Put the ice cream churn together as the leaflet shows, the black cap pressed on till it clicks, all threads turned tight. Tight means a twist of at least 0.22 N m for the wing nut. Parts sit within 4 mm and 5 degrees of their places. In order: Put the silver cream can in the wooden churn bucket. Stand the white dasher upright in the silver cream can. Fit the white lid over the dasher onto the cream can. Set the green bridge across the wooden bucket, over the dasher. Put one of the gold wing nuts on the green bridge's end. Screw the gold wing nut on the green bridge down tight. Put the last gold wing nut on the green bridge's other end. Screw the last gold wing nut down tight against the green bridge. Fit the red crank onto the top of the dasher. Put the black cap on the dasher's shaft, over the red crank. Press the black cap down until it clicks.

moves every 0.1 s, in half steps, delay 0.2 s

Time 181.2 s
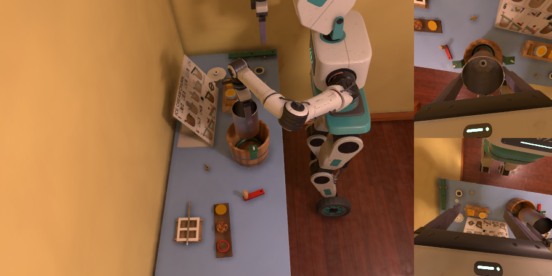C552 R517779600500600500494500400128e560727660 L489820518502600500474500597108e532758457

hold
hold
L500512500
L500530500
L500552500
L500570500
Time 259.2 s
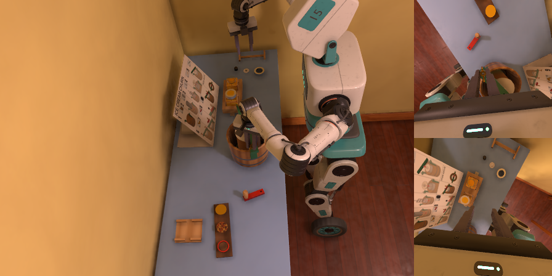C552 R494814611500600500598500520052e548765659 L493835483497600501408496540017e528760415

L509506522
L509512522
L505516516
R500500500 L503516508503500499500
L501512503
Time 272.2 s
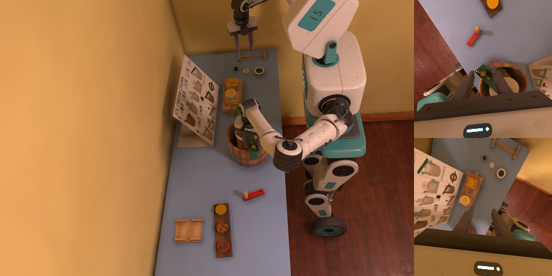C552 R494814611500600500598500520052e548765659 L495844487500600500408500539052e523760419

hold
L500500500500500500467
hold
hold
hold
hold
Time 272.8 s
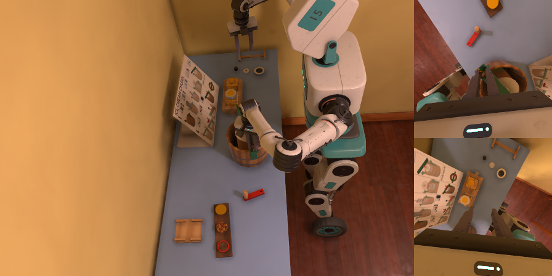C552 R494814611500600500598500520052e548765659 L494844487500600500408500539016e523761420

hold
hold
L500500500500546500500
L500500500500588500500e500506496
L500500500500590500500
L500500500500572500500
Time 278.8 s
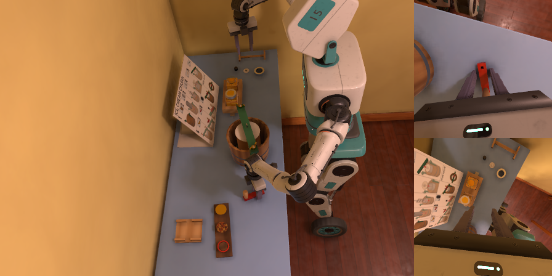C552 R494814611500600500598500520052e548765659 L494895458500600500532500405040e533789406

L500500500500500500467
hold
hold
hold
hold
hold
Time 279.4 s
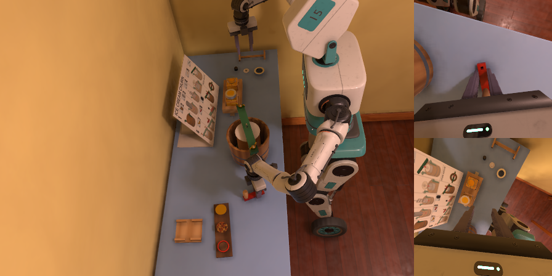C552 R494814611500600500598500520052e548765659 L494895458500600500532500405023e533789406

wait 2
L500482500
L500462500500502500500
L497438501500512500500
L496418503500526500500
L495394506500538500500
L490376511498548499500e511460496
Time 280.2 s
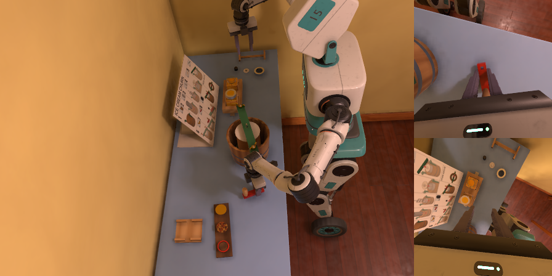C552 R494814611500600500598500520052e548765659 L494887458500600500529501404023e535787404

L485370517498552499500e497456505
L480372526498556499500e484458514
L478380540501560498500e473454522
L475386555501562498500
L477400573500564500500
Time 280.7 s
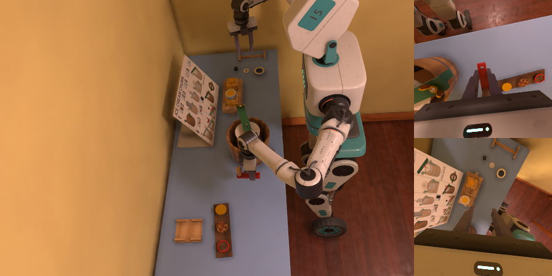C552 R494814611500600500598500520052e548765659 L490855461500600500485500401023e537777404

L484418590500564500500
L492440606500564500500
L497458617500562500500e435460581
L503476624502560501500e437468589
L506490626502560501500e443480592
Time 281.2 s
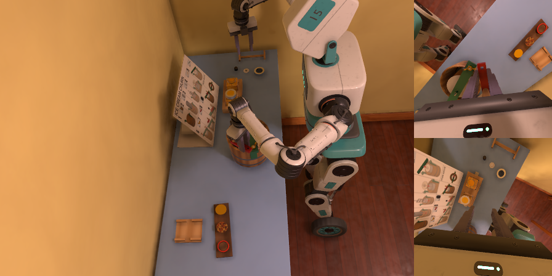C552 R494814611500600500598500520052e548765659 L485830483501600500431500427023e523764418

L510506619502560501500e447494592
L511516608502556501500e455504585
L508526582502536501500e470508565
L507530553
L503520526
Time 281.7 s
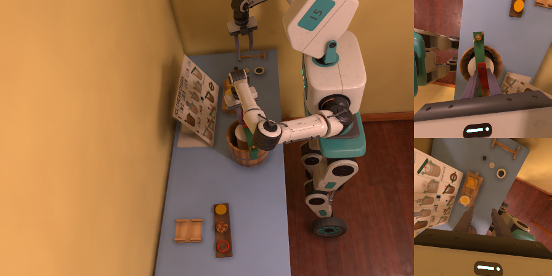C552 R494814611500600500598500520052e548765659 L487828515500600499403500476023e507760443

hold
hold
hold
hold
L499512497
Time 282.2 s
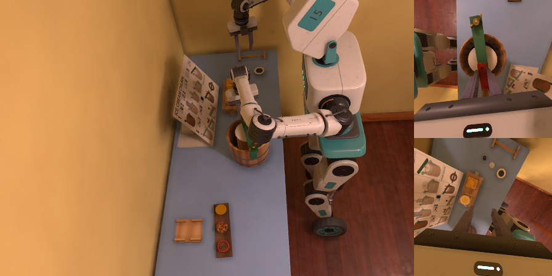C552 R494814611500600500598500520052e548765659 L488833523500600500402500481023e504761450

L497526496503498499500
L497528496
L499522497
L500518500
L501518503
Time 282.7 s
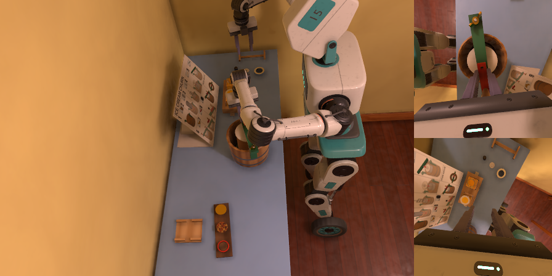C552 R494814611500600500598500520052e548765659 L488837522501600501402501480023e504763448

L502518501
L500516500
L500514500
L500514500
hold
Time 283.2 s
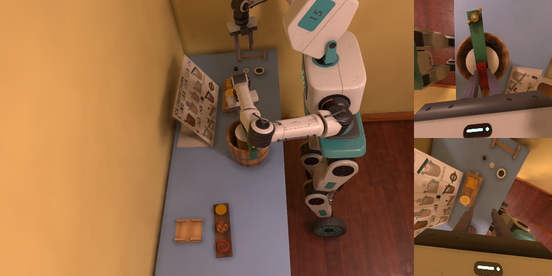C552 R494814611500600500598500520052e548765659 L488842522501600501402501480023e503766449

hold
hold
L500500500500500500527
hold
hold
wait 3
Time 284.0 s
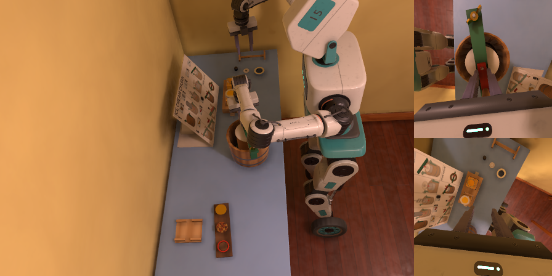C552 R494814611500600500598500520052e548765659 L488844522500600500402501480023e503767449

hold
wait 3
R494514517500496500500 L500484500
R487532538500494500500 L499468497
R484550559500494500500 L498452481500488500500
R479562574500494500500 L499444457500476500500
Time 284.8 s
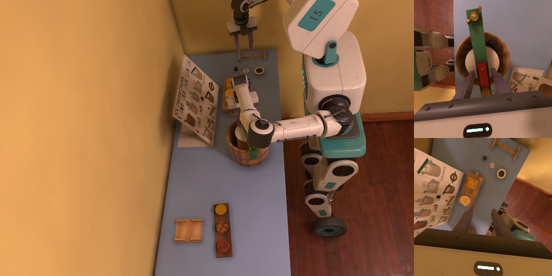C552 R493815612500600500598500521052e548766659 L488843522501600501402501480050e503766449

R475572581500492500500 L499442426500468500500
R472580587500492500500 L499448399499466502500e550480413
R472584587502494501500 L496454386500466500500e559486409
R473584585501494503500 L497456385498468499500
R473586585501494503500 L496460382498470499500
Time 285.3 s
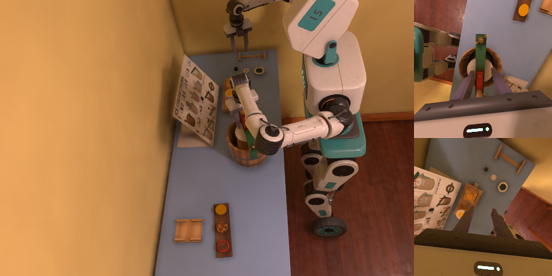C552 R487833632501600500596499527052e554775664 L487828507499600501409500459050e511760435

R474588583502494501500 L495462384498472499500
R475590577502494501500 L495466386499470497500
R476594571501494503500 L495472393499470497500
R478596563501492503500e475518492 L497482411498476499500e545512464
R481592551502492501500 L496490436496484498500e531506478
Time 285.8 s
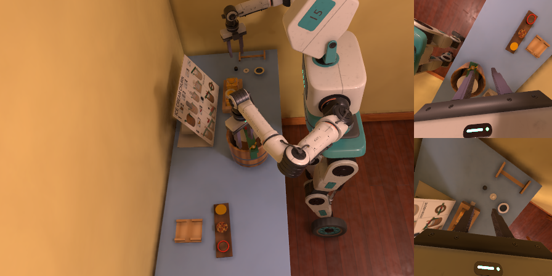C552 R480856655501600500594499533052e553782665 L487817475500600502424501435050e529763413

R487576531 L496494467
R492558516501498503500 L498498490498498499500
R496530504 L500500500
hold
R498500499
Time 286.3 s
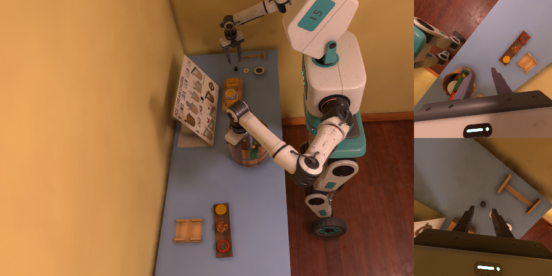C552 R476879666500600500593500538052e547788662 L486815461501600501433501426050e536765407

R500500500500500500500
R500500500
hold
hold
R501522498
R503548499500498500486
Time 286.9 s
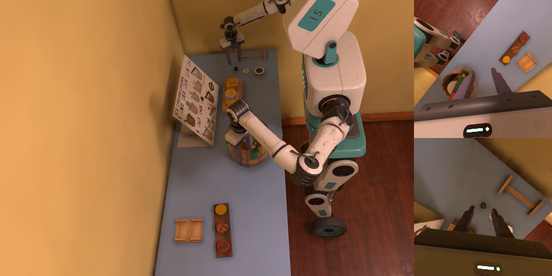C552 R476880666500600500593500538052e547788662 L486815461500600500433501426050e536765408

R503560499
R500556500
R500542500
R500528500
R500514500
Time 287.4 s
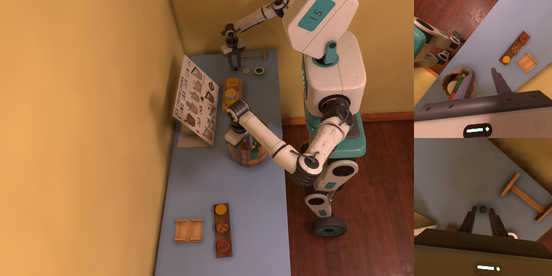C552 R476892666500600500592500539038e544792660 L486815461500600500433501426050e536765408

R500504500
hold
R500500500500500500462
R500500500
hold
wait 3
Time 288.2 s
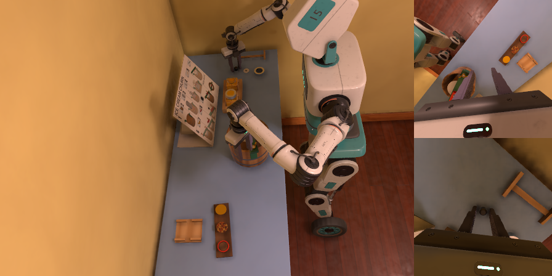C552 R476895666500600500592500539027e543794660 L486815461500600500433501426050e536765408

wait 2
R500482500
R501464498
R500440496
R501422489498498499500
R502402470498494499500
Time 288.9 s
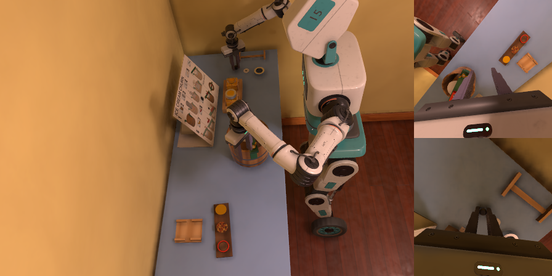C552 R476891666500600500592500539021e545793661 L486815461500600500433501426050e536765408

R504390448500492500500e522460509
R505392431501492498500e513460504
R506400416499492497500
R505410404498492499500
R506418398498492499500
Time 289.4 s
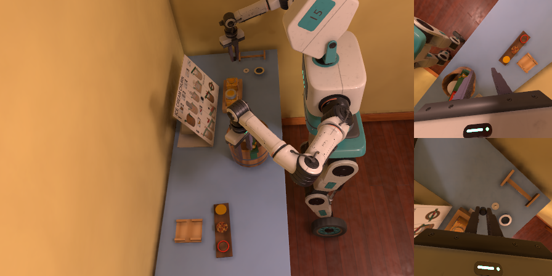C552 R477865656499600500590501543021e551783664 L486815461500600500433501426050e536765408

R507424392499492497500
R508430386499492497500
R507436383498492499500e462468477
R508440381498494499500e457460470
R509446379498494499500
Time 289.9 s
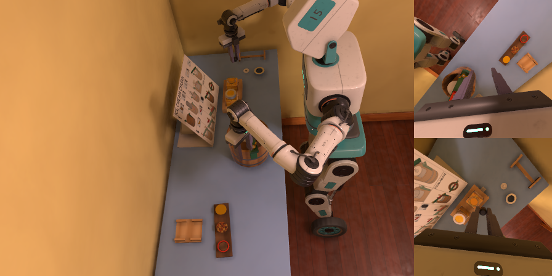C552 R479843628500600501587500550021e546776661 L486815461500600500433501426050e536765408

R510450377498494499500
R509454375498494499500
R509458375498492499500
R509464375498492499500e445462432
R509468375498494499500e448462425
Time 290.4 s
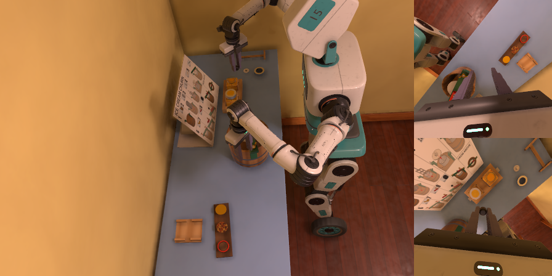C552 R482828595500600500584500555021e532766650 L486815461500600500433501426050e536765408

R510472373497494501500e450466417
R510476373499492502500
R512484374500492500500
R512490372498492499500
R511502371497490501500
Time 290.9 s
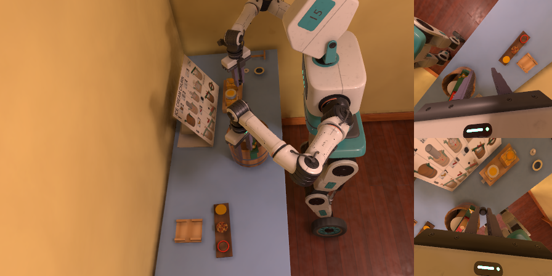C552 R485819560500600500580500561021e518757627 L486815461500600500433501426050e536765408

R511514376499490502500
R510534386499492502500
R508550403
R504558437497498501500
R501554471
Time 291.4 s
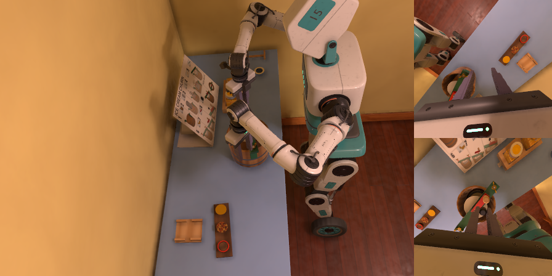C552 R488822526500600501574499567021e509756598 L486815461500600500433501426050e536765408

R499534493
hold
hold
hold
hold
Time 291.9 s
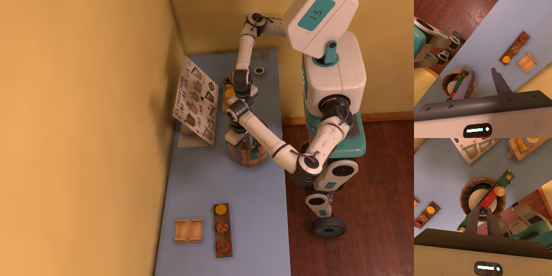C552 R489832518500600500574500567021e507760591 L486815461500600500433501426050e536765408

R498516499
R498530499
R498530499501500498500
R500520500
R500516500
R500516500
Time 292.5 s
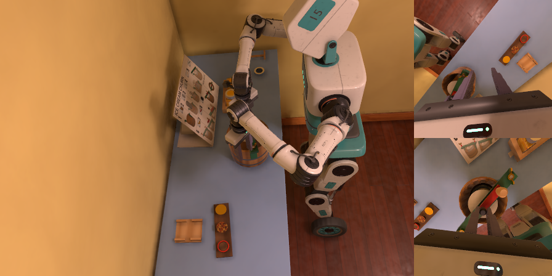C552 R489837518500600500574500567021e506763590 L486815461500600500433501426050e536765408

hold
hold
hold
R499502502502500501524
hold
R500502500500500500500
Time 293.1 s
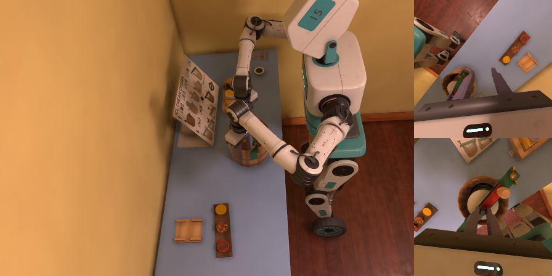C552 R489840517500600500574500567021e506764590 L486815461500600500433501426050e536765408

hold
hold
hold
hold
hold
R500488500
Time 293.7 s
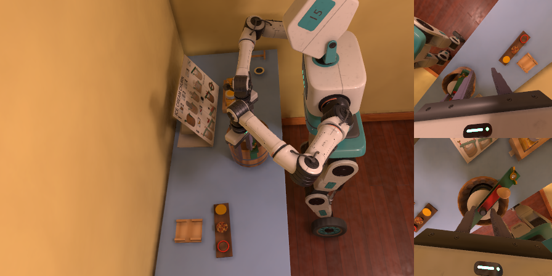C552 R489840517500600500574500567045e506764590 L486815461500600501433501426050e536765408

R500476500
R500470500
R500474500
R500484500
hold
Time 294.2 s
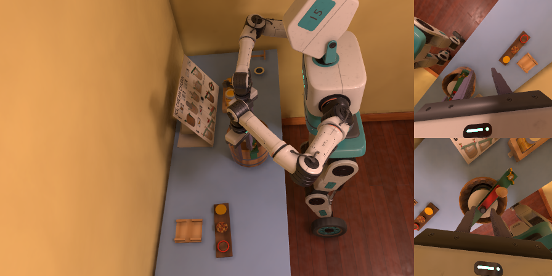C552 R489835517500600500574500568045e507762590 L486815461500600500433501426050e536765408

hold
R500500500500500500460
R500500500500500500460
R500500500500500500460
R500502500500500500460
R500502500500500500479
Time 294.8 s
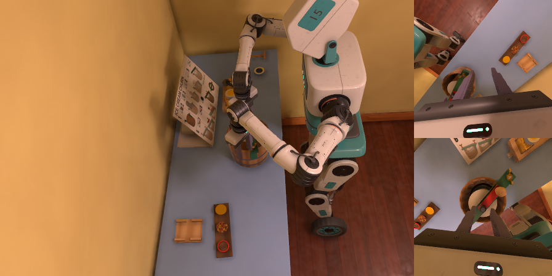C552 R489834518500600500574500567032e507761590 L486815461500600500433501426050e536765408

R500500500
hold
hold
R500506500
R500514500
R500518500
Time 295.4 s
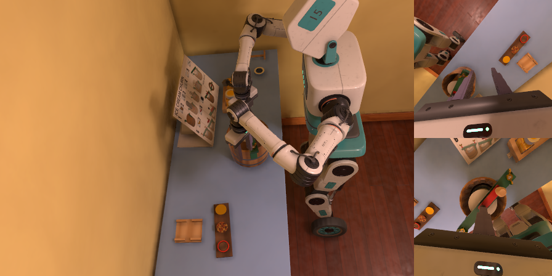C552 R489834518500600500574500567000e507761590 L486815461500600500433501426050e536765408

R500516500
R500520500
R499526502
R501530503
R501534503
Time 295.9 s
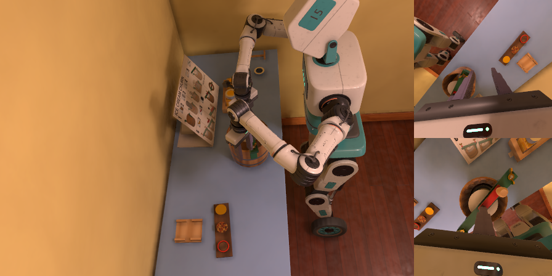C552 R488836517500600500574500567000e506762590 L486814461500600500433501426050e536765408

R501536503
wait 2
R501518503
R503498504
R512470508
R526440520500500500540
